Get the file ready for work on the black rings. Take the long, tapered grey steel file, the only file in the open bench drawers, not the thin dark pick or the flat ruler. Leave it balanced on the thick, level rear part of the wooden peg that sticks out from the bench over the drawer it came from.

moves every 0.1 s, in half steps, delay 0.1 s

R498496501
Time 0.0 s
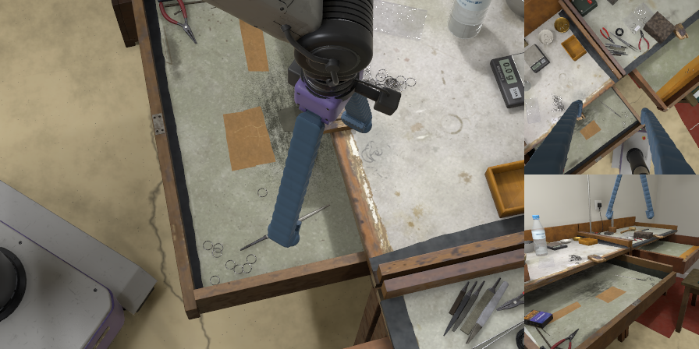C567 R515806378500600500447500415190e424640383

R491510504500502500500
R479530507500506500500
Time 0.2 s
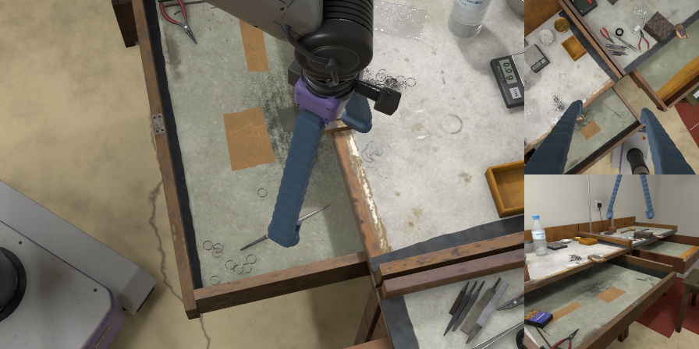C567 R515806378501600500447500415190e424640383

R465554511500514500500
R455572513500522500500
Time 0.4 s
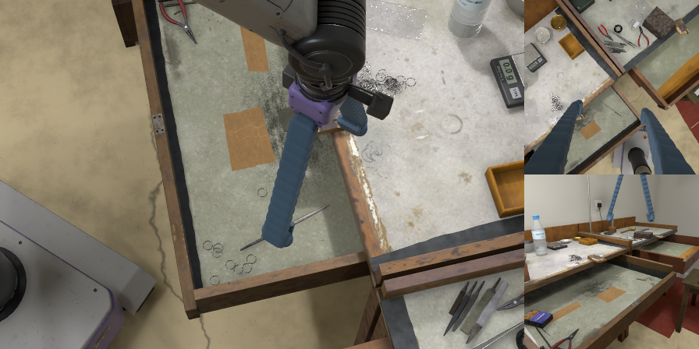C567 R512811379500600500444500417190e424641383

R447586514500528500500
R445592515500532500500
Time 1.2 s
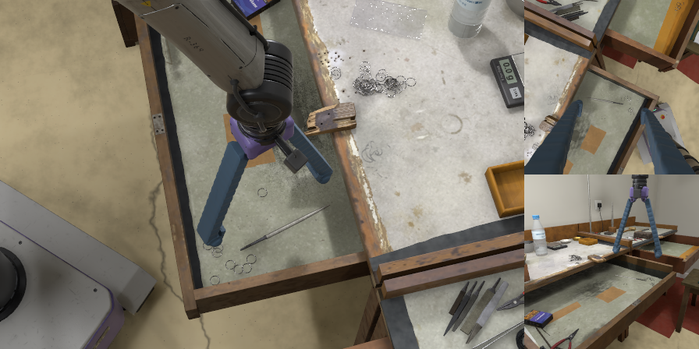C567 R492852385500600500414500449190e435652386

R487568510
R499552507
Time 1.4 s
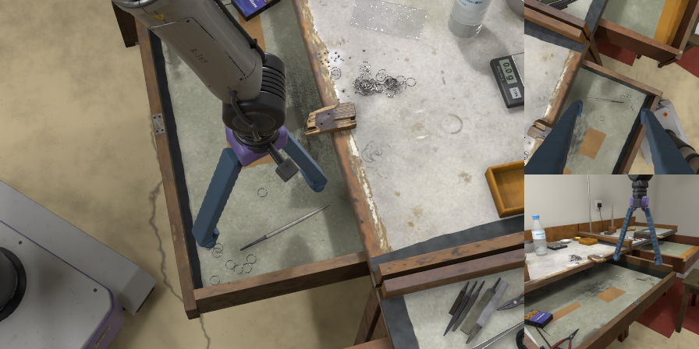C567 R490861386499600500412499452190e440657387

R502532504
hold
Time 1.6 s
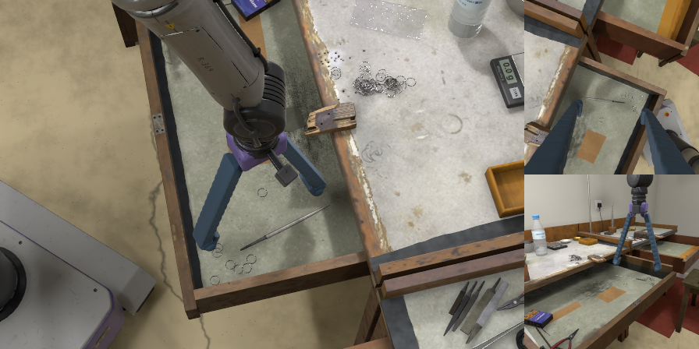C567 R491867387499600500412499452190e445663387

hold
hold
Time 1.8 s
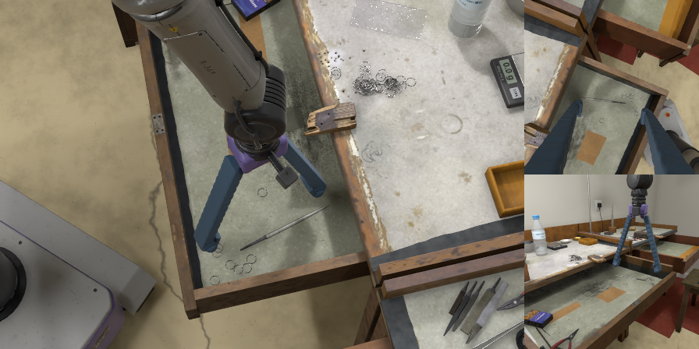C567 R491867387500600500412500452190e445663387

hold
R498498501500502500500
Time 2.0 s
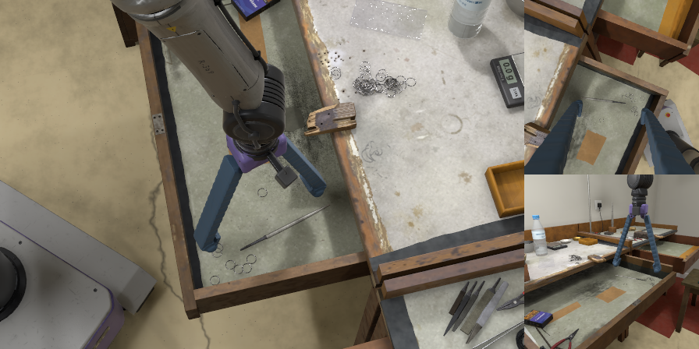C567 R491867387500600500412500452190e445663387

R501500502
R508508503
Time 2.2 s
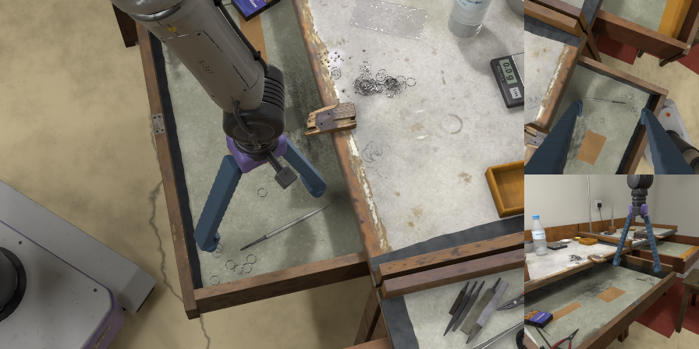C567 R491867387500600500412500453190e445663387

R516518502
R528532503
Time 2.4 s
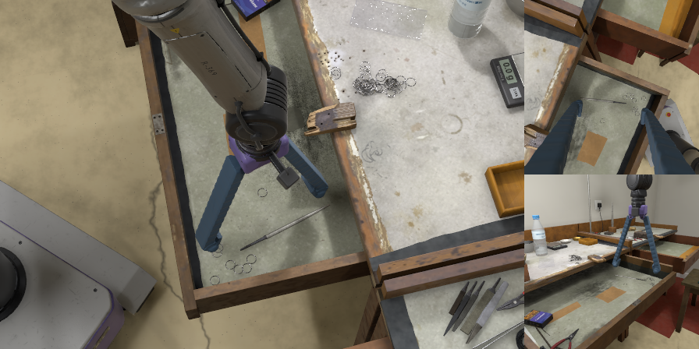C567 R492868387499600500412500453190e445664387

R532538504
R533540506
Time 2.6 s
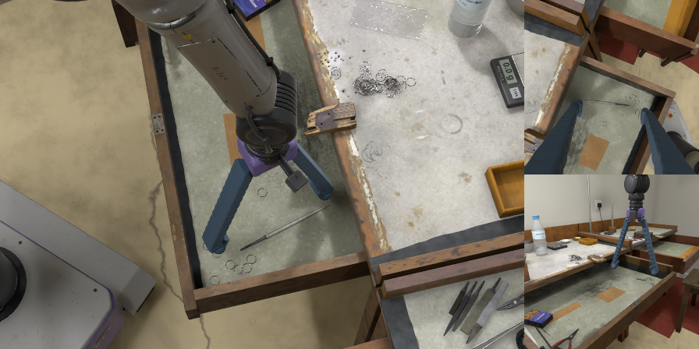C567 R495873387499600500412499453190e448668387

R528536505
R520530502
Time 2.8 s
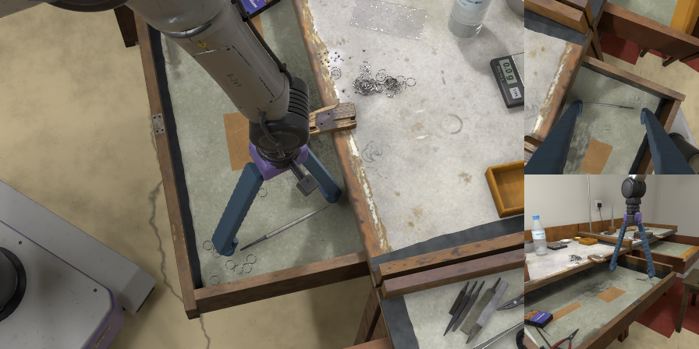C567 R499877388499600500412499453190e451673388

R512524502
R507516501
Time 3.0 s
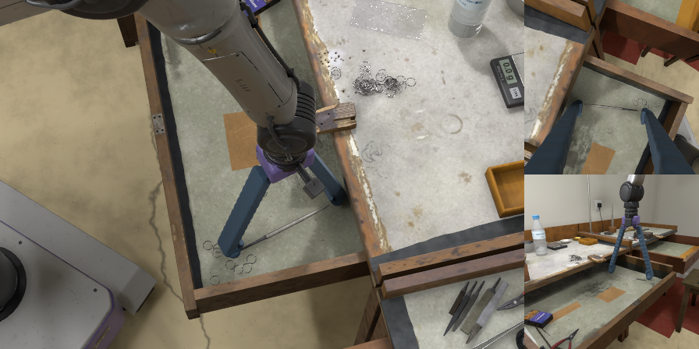C567 R501881388499600500412499453190e454678388

R501514502
R498510501
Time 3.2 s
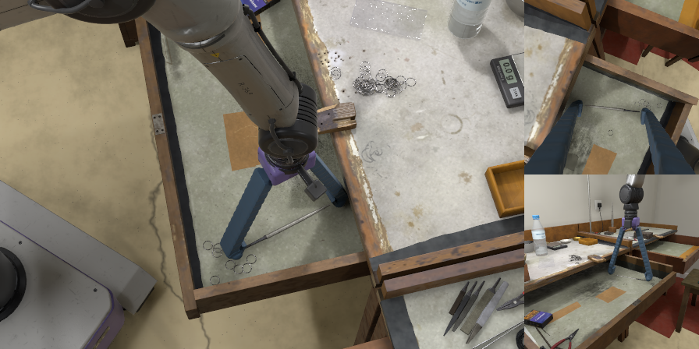C567 R501882388499600500412499453190e455679388

R498506501
hold
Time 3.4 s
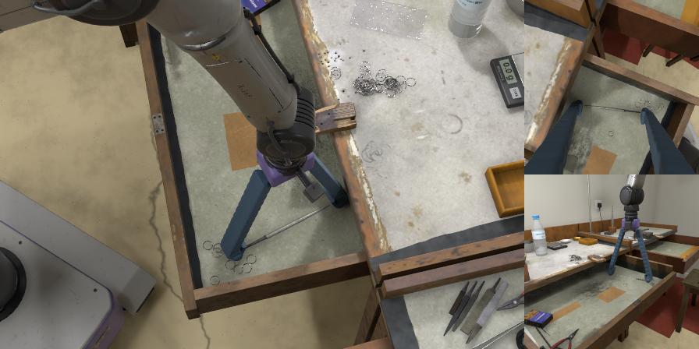C567 R501884388500600500412500453190e455680388

hold
hold
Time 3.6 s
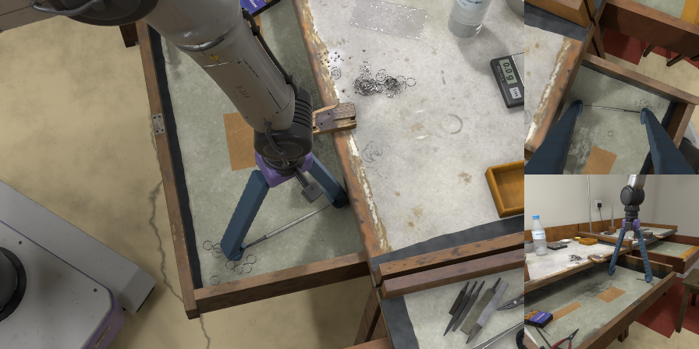C567 R501884388500600500412500453190e455680388

R500498500500500500487
hold
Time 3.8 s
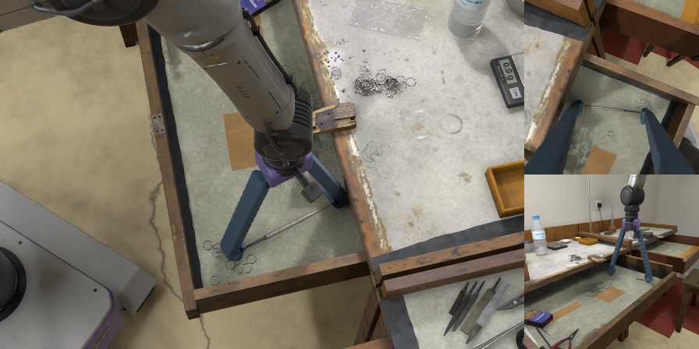C567 R501884388500600500412501453190e455680388

hold
hold
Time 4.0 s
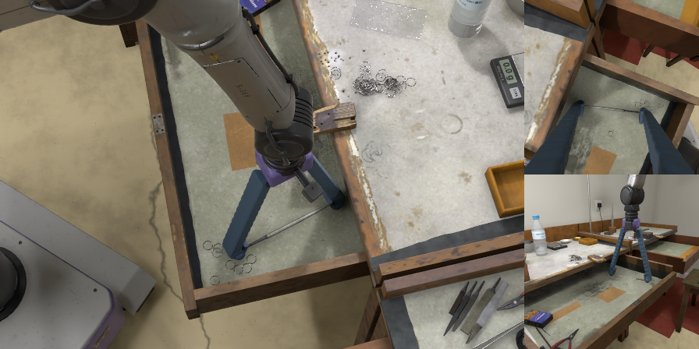C567 R501883388500600500412500453179e455680388

hold
R498494501
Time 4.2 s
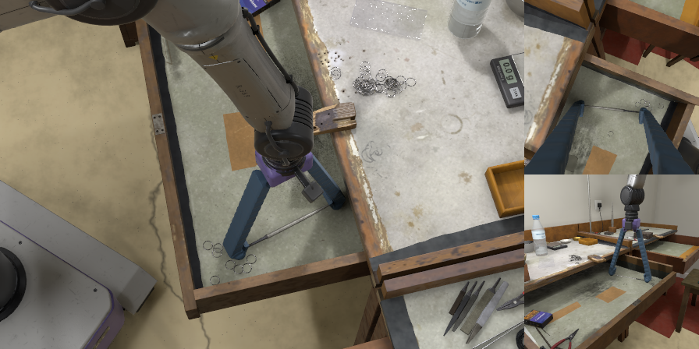C567 R501883388501600500412501453179e455679388

R496486500
R493474499
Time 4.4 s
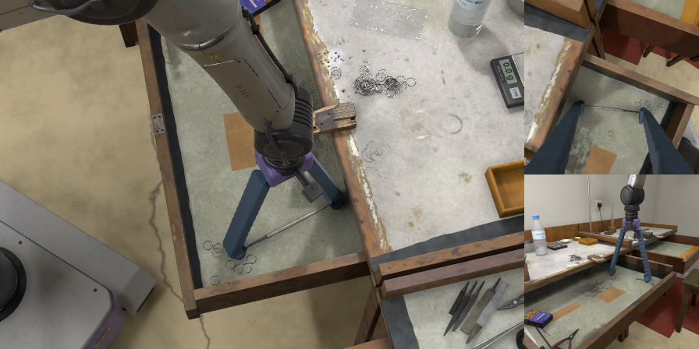C567 R501883388500600500412500453179e455679388

R488468498
R486466497
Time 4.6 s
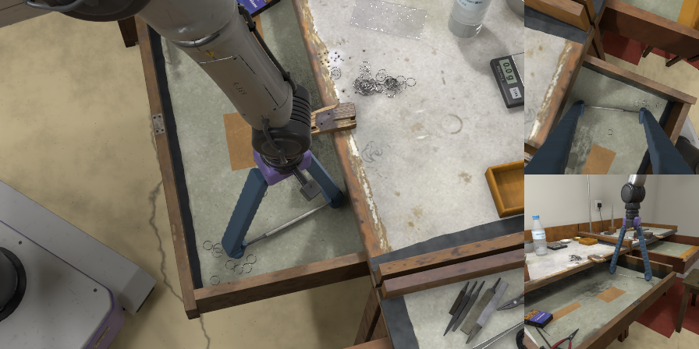C567 R500880388501600500412501453179e454677388

R488466498
R491478499499500503500
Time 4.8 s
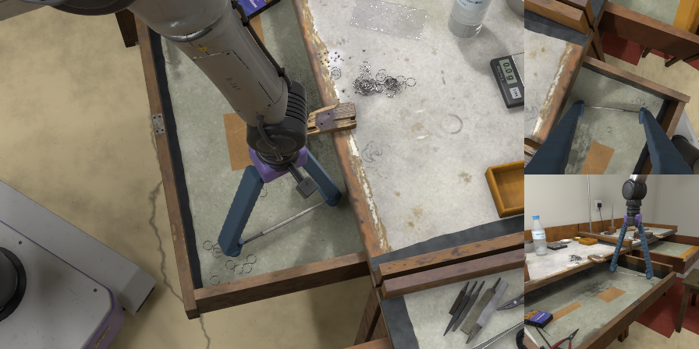C567 R499877387501600500412501453179e452674388

hold
hold
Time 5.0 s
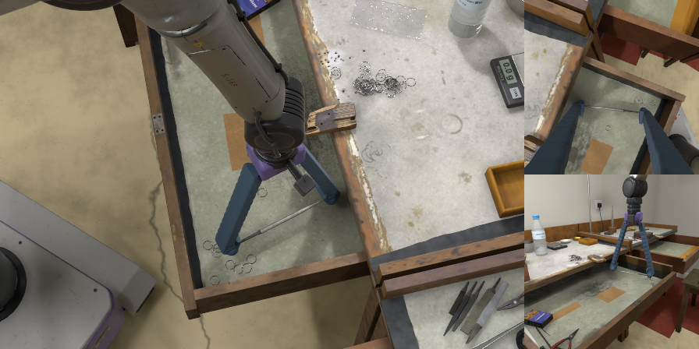C567 R498875387500600500412500453179e451672388

hold
hold
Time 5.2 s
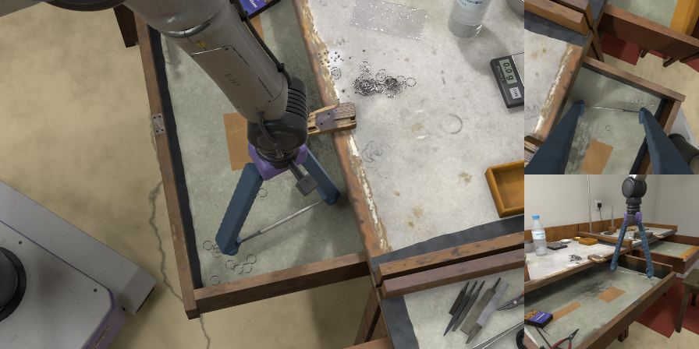C567 R498875387500600500412500453179e451672388

R498494501
hold
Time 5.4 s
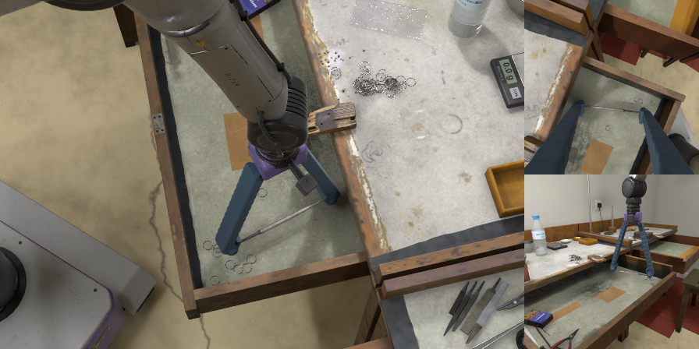C567 R498875387500600500412500453179e451672388

R498494501
hold
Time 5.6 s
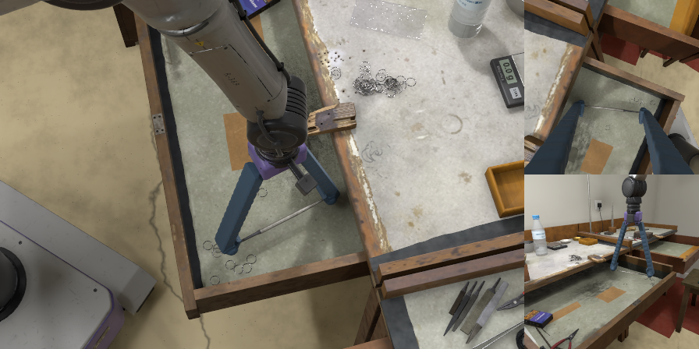C567 R498875387500600500412500453179e451672388

hold
R491470499
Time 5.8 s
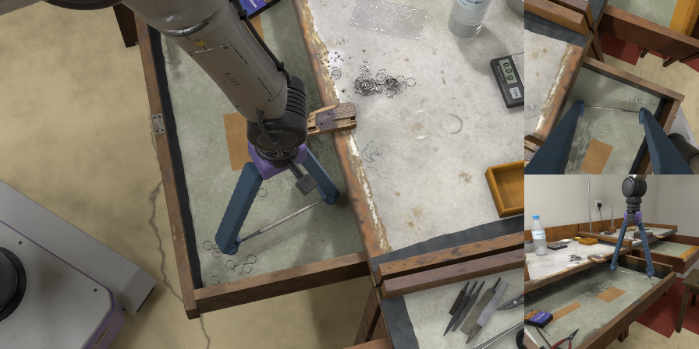C567 R498875387500600500412500453179e451672388

R483440501500498500500
R480410504500488500500
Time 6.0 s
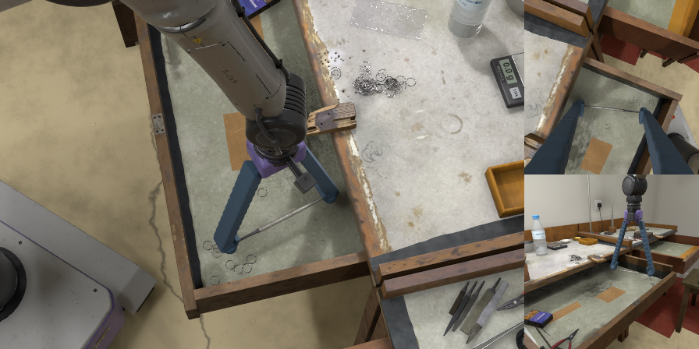C567 R497871387500600500412500453179e449670388

R483400512500478500500
R491402519501470502500
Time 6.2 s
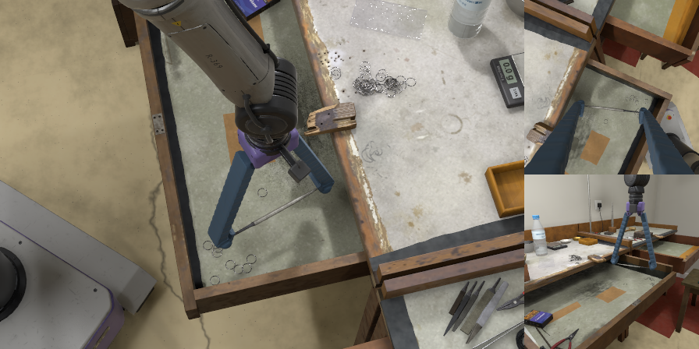C567 R495859388501600500416501446179e441658388

R498410525501464502500
R507422532499462503500
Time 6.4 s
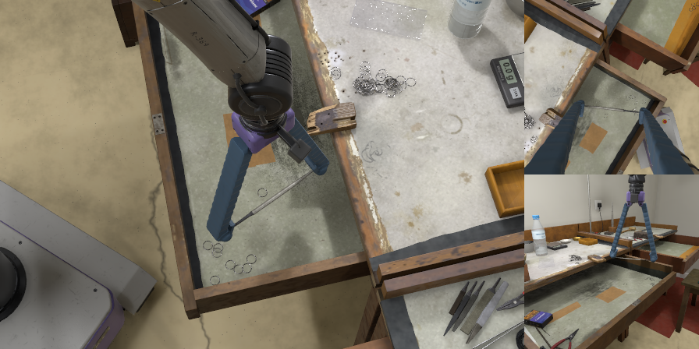C567 R495849391501600500424501435179e435652390

R513430536499462503500
R522438541501462502500
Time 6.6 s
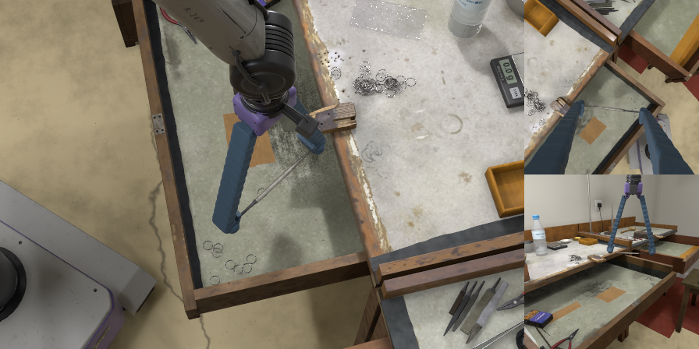C567 R496843394501600500431500427179e433650391

R527446543501462502500
R530454544501462502500
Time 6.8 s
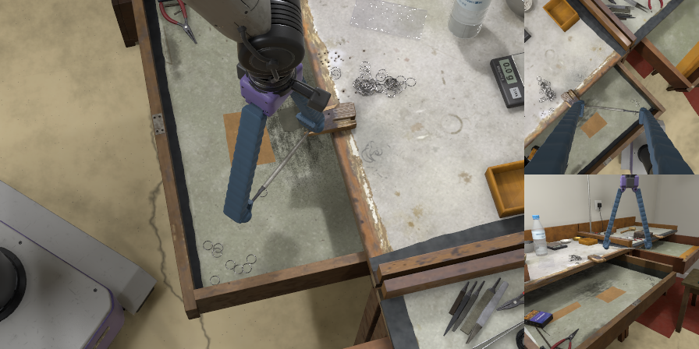C567 R498837398501600500443500418179e431647394

R534460549501462502500
R537468550502462499500
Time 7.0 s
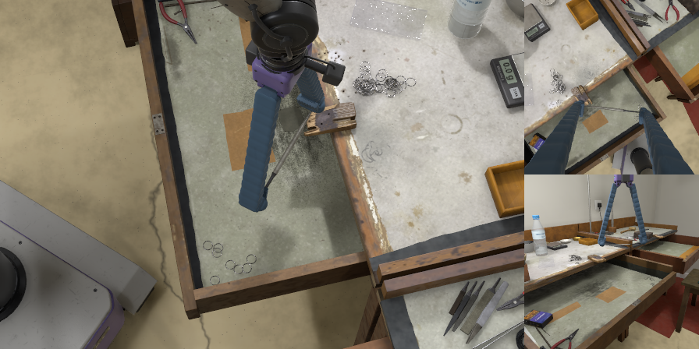C567 R503832404500600499458499409179e430646398

R539474551502462499500
R543478554502462499500
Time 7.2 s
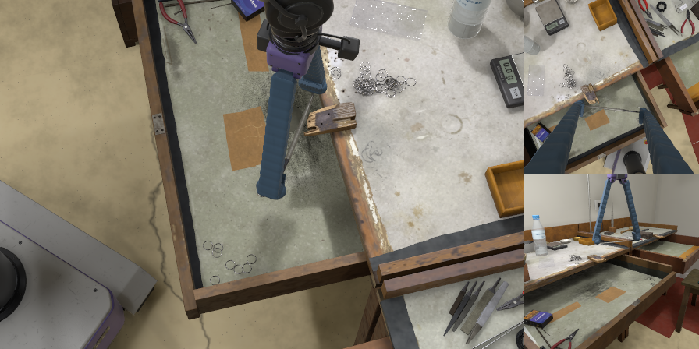C567 R507829410500600499472499404179e430647401

R547484554502462499500
R550494557502464499500
